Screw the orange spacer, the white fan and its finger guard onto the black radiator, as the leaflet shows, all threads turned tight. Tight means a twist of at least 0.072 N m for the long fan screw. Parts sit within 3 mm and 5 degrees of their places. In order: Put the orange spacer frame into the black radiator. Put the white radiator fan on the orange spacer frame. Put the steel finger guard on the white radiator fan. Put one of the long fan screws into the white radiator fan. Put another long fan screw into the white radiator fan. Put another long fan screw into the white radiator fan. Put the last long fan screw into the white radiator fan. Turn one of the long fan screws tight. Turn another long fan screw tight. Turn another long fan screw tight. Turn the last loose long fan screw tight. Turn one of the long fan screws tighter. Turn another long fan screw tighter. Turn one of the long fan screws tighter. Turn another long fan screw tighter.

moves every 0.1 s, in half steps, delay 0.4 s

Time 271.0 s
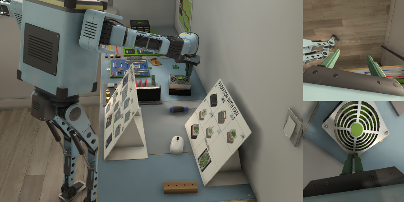C532 R561740709501600500410501544008e530669639 L344696766498600500520500598082e274650738

R500500500500398500500
R500500500500398500500
R500500500500398500500
R500500500502398501500
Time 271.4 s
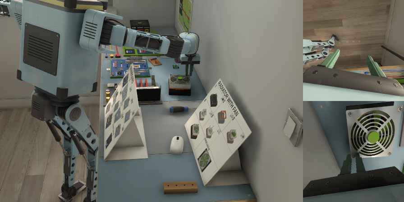C532 R561740709501600500403501477014e530668640 L344696766498600500520500598082e274650738

R500500500500398500500
R500500500500398500500
R500500500500398500500
R501500498500400500500
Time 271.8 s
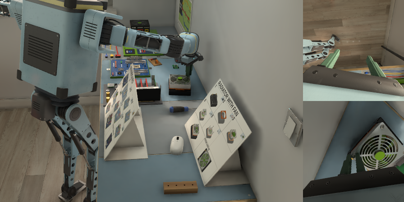C532 R561741709501600500446501416014e530668640 L344696766498600500520500598082e274650738

R500500500500398500500e502490501
R500500500500398500500
R500500500500406500500
R500500500500442500500
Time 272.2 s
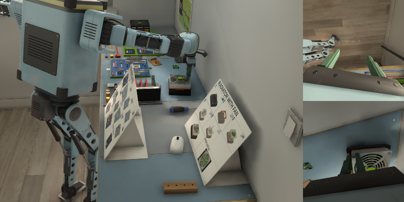C532 R561740709501600500521500402014e530667639 L344696766498600500520500598082e274650738

R500500500500480500500
hold
hold
R500500500500542500486
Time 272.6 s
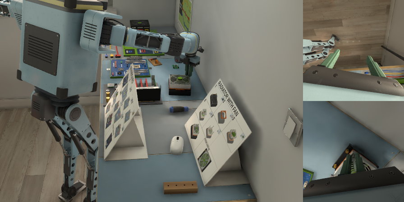C532 R561740709501600500582500442014e531666640 L344696766498600500520500598082e274650738

R500500500500586500500
R500500500500602500500
R500500500500602500500
R500500500500602500500
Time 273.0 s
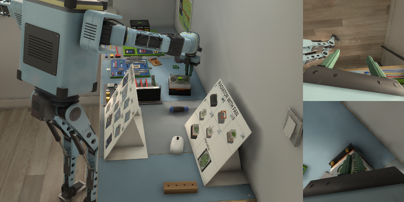C532 R561740709501600500587500450014e531666640 L344696766498600500520500598082e274650738

R500500500500602500500
R500500500500600500500
R500500500500600500500
R500500500500602500500
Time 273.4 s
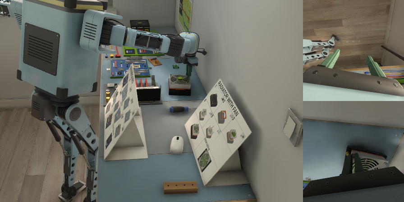C532 R561740709501600501543500409008e530667639 L344696766498600500520500598082e274650738

R500500500500602500500
R500500500500602500500
R500500500500602500500e501496503
R500500500500602500500
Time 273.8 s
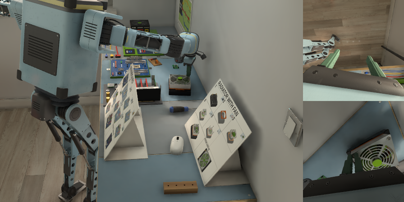C532 R561740709501600500459501409008e530668639 L344696766498600500520500598082e274650738

R500500500502602501500
R500500500502602501500
R500500500500594500500
R502500501500558500500
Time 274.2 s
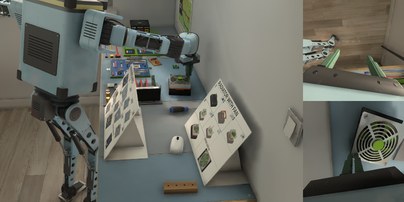C532 R561741709501600500407501464008e530668639 L344696766498600500520500598082e274650738

R502500501500522500500
hold
hold
R500500500500456500510
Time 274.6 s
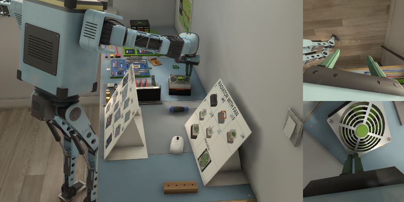C532 R561741709501600500407501537008e530669639 L344696766498600500520500598082e274650738

R502500501500412500506
R502500501500398500500
R500500500500398500500
R498500499500398500500
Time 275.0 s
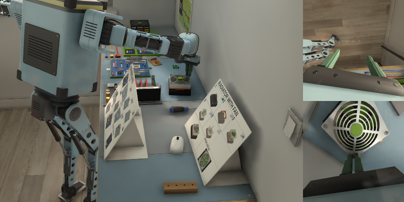C532 R561741709501600500411501546008e530669639 L344696766498600500520500598082e274650738

R500500500500398500500
R500500500500398500500
R500500500500398500500
R500500500500398500500
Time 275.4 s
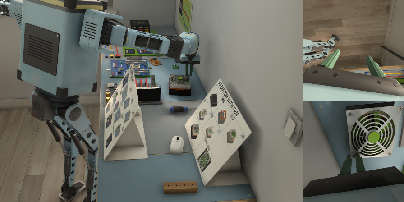C532 R561741709501600500403501477014e530668640 L344696766498600500520500598082e274650738

R500500500500398500500
R500500500500398500500
R500500500500398500500
R500500500500398500500
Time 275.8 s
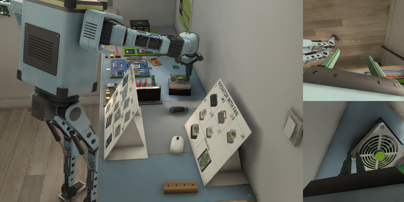C532 R561741709501600500447501415014e530668639 L344696766498600500520500598082e274650738

R500500500500398500500e502490501
R500500500500398500500
R500500500500406500500
R500500500500442500500
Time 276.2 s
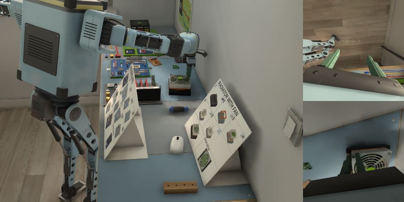C532 R561740709501600500521500402014e530667639 L344696766498600500520500598082e274650738

R500500500500480500500
hold
R500500500500500500500
hold
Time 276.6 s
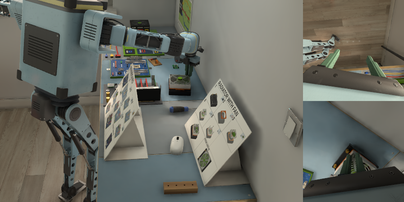C532 R561741709501600500582499443014e531666640 L344696766498600500520500598082e274650738

R500500500500508500486
R500500500500544500500
R500500500500580500500
R500500500500598500500
R500500500500602500500
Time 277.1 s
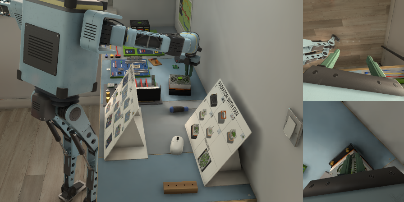C532 R561740709501600500587499451014e531666640 L344696766498600500520500598082e274650738

R500500500500602500500
R500500500500602500500
R500500500500602500500
R500500500500602500500
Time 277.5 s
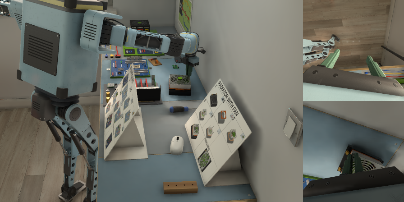C532 R561740709501600500552500415008e531667639 L344696766498600500520500598082e274650738

R500500500500602500500
R500500500500602500500
R500500500502602501500
R500500500502602501500e500496500
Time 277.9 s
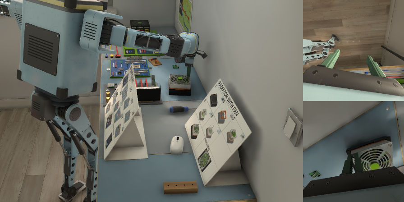C532 R561740709501600500477501403008e530667639 L344696766498600500520500598082e274650738

R500500500500602500500
R500500500500602500500
R500500500500602500500
R500500500500594500500
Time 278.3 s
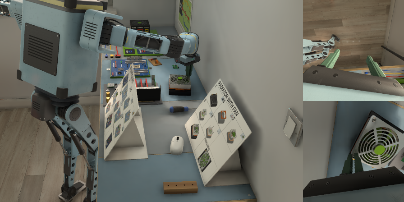C532 R561740709501600500421501438008e530668639 L344696766498600500520500598082e274650738

R500500500500558500500
R500500500500522500500
hold
hold
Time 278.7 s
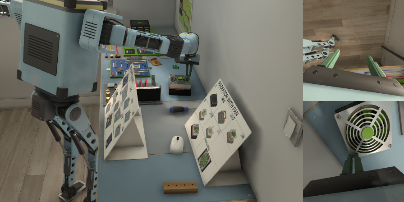C532 R561741709501600500402501521008e530668639 L344696766498600500520500598082e274650738

R500500500500456500510
R500500500500414500506
R500500500500400500500
R500500500500398500500
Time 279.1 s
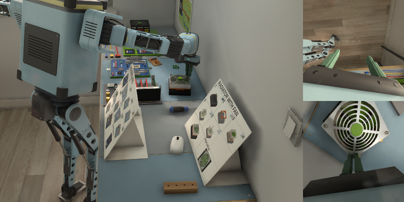C532 R561741709501600500411501546008e530669639 L344696766498600500520500598082e274650738

R502500501500398500500
R502500501500398500500
R500500500500398500500
R500500500500398500500
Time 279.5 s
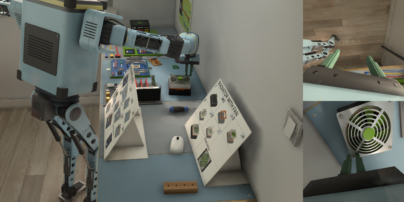C532 R561741709501600500400501497014e530668639 L344696766498600500520500598082e274650738

R500500500500398500500
R500500500500398500500
R500500500500398500500
R500500500500398500500
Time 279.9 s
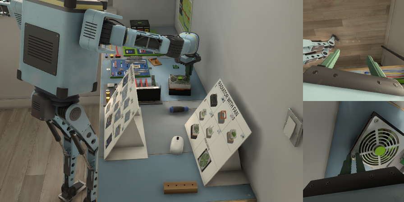C532 R561741709501600500431501428014e530668640 L344696766498600500520500598082e274650738

R500500500500398500500
R500500500500398500500e504490501
R500500500500398500500
R500500500500406500500
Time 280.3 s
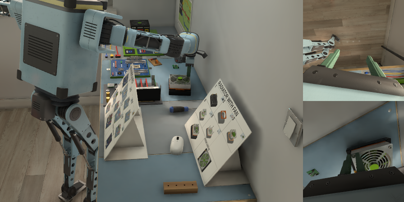C532 R561740709501600500501500400014e530667640 L344696766498600500520500598082e274650738

R502500501501442498500
R500500500500480500500
R498500499500496500500
hold
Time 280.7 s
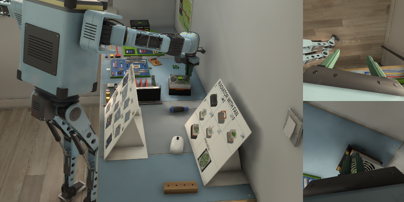C532 R561741709501600500571500429014e531666640 L344696766498600500520500598082e274650738

hold
R500500500500544500486
R500500500500586500500
R500502500500600500500
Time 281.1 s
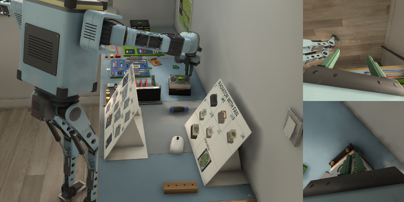C532 R561740709501600501587499451014e531666640 L344696766498600500520500598082e274650738

R500502500499602502500
R500502500499602502500
R500502500500602500500
R500502500500602500500
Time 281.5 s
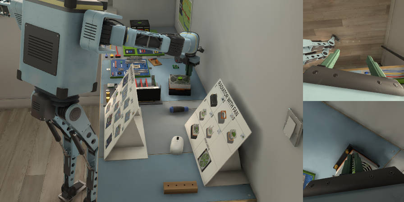C532 R561740709501600500567499426008e531666639 L344696766498600500520500598082e274650738

R500502500500602500500
R500502500500602500500
R500502500500602500500
R500502500500602500500
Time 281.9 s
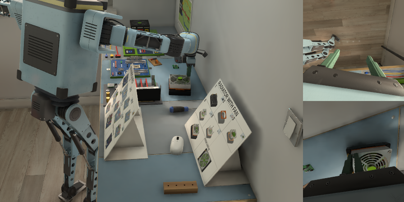C532 R561740709501600500496500400008e530667640 L344696766498600500520500598082e274650738

R500502500500602500500
R500502500500602500500e500496500
R500502500500602500500
R500502500500602500500
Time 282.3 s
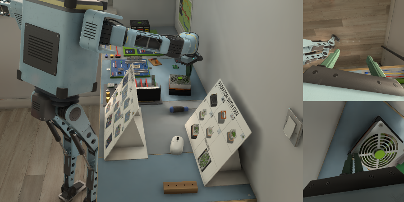C532 R561740709501600500428501431008e530668639 L344696766498600500520500598082e274650738

R500502500500594500500
R500500500500558500500
R500500500500522500500
hold
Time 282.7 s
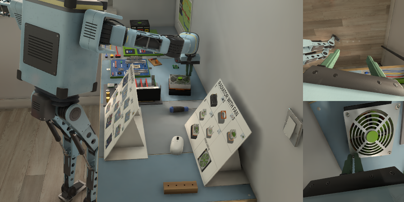C532 R561740709501600500400501501008e530668640 L344696766498600500520500598082e274650738

hold
R500502500500452500510
R500502500500406500506
R500500500500390500500
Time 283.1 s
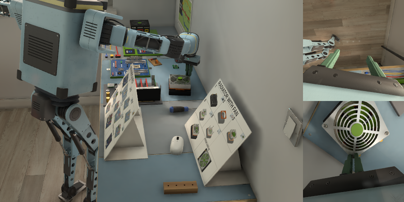C532 R561740709501600500411501546008e530668639 L344696766498600500520500598082e274650738

R502500501500390500500
R502502501500390500500
R500500500500390500500
R500500500500390500500
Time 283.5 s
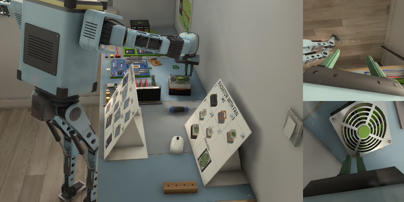C532 R561741709501600500401501513017e530668639 L344696766498600500520500598082e274650738

R500500500500388500500
R500500500500388500500
R500502500500398500500
R500502500500436500500
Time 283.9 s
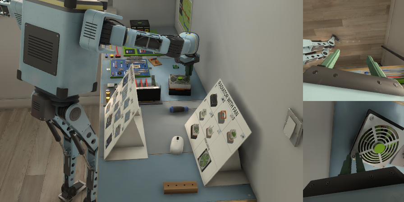C532 R561741709501600500424501435014e530668640 L344696766498600500520500598082e274650738

hold
hold
R503502499500500500500
hold
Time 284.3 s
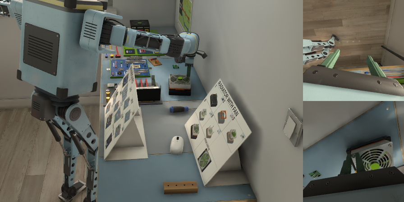C532 R561741709501600500495500400014e530667640 L344696766498600500520500598082e274650738

hold
R500502500500548500486
R500502500500594500500
R500502500500608500500e502498501
R500502500500610500500
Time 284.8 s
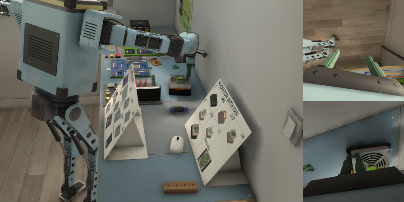C532 R561741709501600500506500400014e530667640 L344696766498600500520500598082e274650738

R499502502500612500500
R499502502500606500500
R500500500500470500500
hold
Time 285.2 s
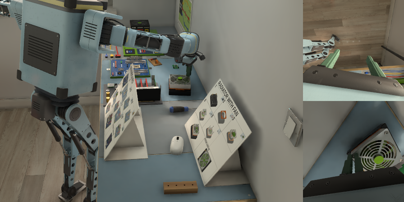C532 R561741709501600500444501417008e530667640 L344696766498600500520500598082e274650738

hold
hold
hold
R500500500500460500510
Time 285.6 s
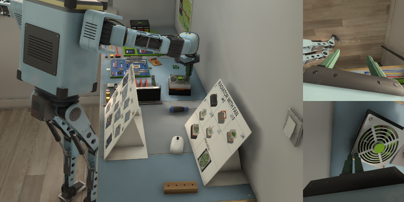C532 R561741709501600500423501437008e530668639 L344696766498600500520500598082e274650738

R500500500500420500506
R500500500500404500500
R500500500500404500500
R500500500500404500500
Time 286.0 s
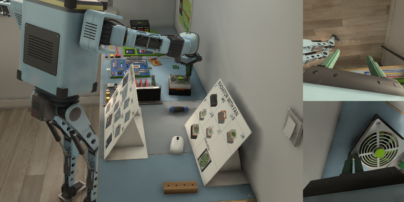C532 R561741709501600500432501427008e530668639 L344696766498600500520500598082e274650738

R500502500500402500500
R500502500500402500500
R502504501500404500500
R502504501500404500500
